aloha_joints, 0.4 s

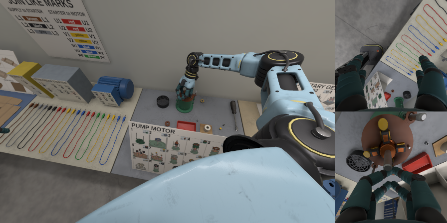R joints 82 58 -103 80 -70 72 -2, 482 -303 148, -14 31 -94, -95 -30 4, 0, tips 18 -3 128, 19 8 131, -19 5 131, -19 -6 131. L joints 136 83 -123 113 -80 100 29, 399 383 354, 0 0 -100, 100 0 0, 112, tips 19 66 131, 19 -66 131, -19 -66 131, -19 66 131. Torso joints 849. Base. Head -26 57. Camera 116 -30 685, 48 -24 -84, -43 -90 0
[2.377, 1.441, -2.148, 1.968, -1.396, 1.741, 0.513, 1.00, 0.019, 0.066, 0.131, 0.019, -0.066, 0.131, -0.019, -0.066, 0.131, -0.019, 0.066, 0.131, 1.439, 1.020, -1.794, 1.400, -1.217, 1.255, -0.029, 0.00, 0.018, -0.003, 0.128, 0.019, 0.008, 0.131, -0.019, 0.005, 0.131, -0.019, -0.006, 0.131, 0.849, 0.000, 0.000, 0.000, -0.450, 1.000]

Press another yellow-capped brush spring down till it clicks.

[2.376, 1.440, -2.148, 1.967, -1.396, 1.740, 0.513, 1.00, 0.019, 0.066, 0.131, 0.019, -0.066, 0.131, -0.019, -0.066, 0.131, -0.019, 0.066, 0.131, 1.437, 1.020, -1.794, 1.399, -1.216, 1.255, -0.032, 0.18, 0.018, -0.019, 0.131, 0.019, 0.018, 0.132, -0.019, 0.018, 0.131, -0.019, -0.018, 0.131, 0.849, 0.000, 0.000, 0.000, -0.447, 1.000]
